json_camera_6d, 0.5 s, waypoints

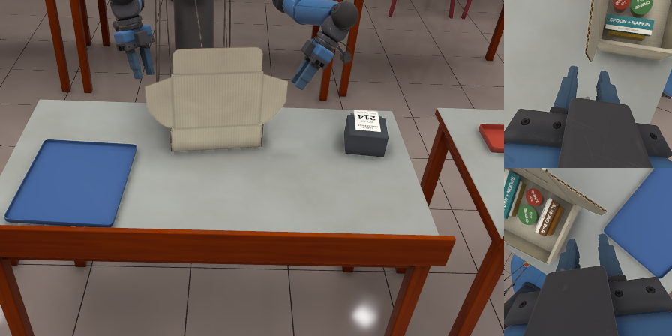R -303 -268 1572, 20 91 38, -67 40 -62, 30. L 135 -247 1619, -55 79 29, -19 -45 87, 29. Base. Camera 1045, 5 -77 -63
{"right": {"position": [-0.303, -0.268, 1.572], "rotation": [0.714, 0.129, -0.688, -0.671, 0.404, -0.621], "gripper": 0.030}, "left": {"position": [0.135, -0.247, 1.619], "rotation": [-0.816, -0.419, -0.398, -0.190, -0.455, 0.870], "gripper": 0.029}, "base": [0.000, 0.000, 0.000]}

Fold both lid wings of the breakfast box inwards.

{"right": {"position": [-0.293, -0.250, 1.516], "rotation": [0.919, -0.328, -0.218, 0.036, 0.622, -0.782], "gripper": 0.030}, "left": {"position": [0.130, -0.240, 1.612], "rotation": [-0.682, -0.500, -0.534, -0.168, -0.604, 0.779], "gripper": 0.029}, "base": [0.000, 0.000, 0.000]}
